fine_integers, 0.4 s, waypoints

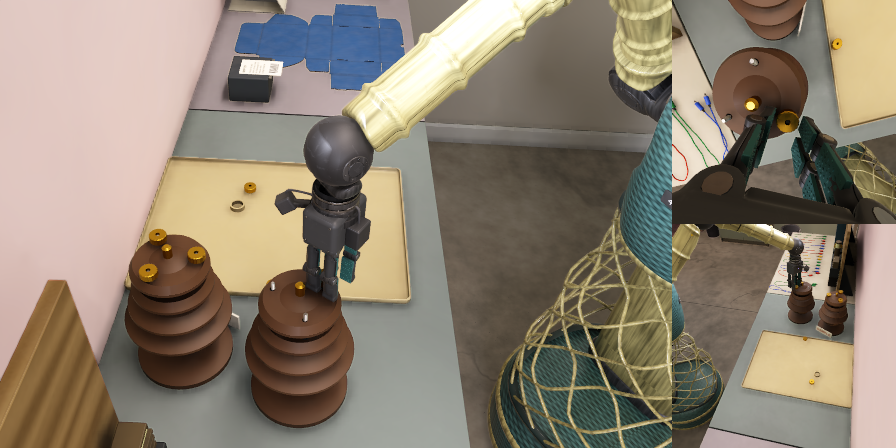R 858 -113 1064, 0 0 -100, -90 -45 0, 33. Base. Camera 1189 420 1765, -39 -62 -69, -87 49 5
85817,-11288,106427,26698,-16543,17,3341,0,0,0

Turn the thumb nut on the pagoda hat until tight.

84987,-12158,106458,31106,-4247,31,3337,3,2,-3
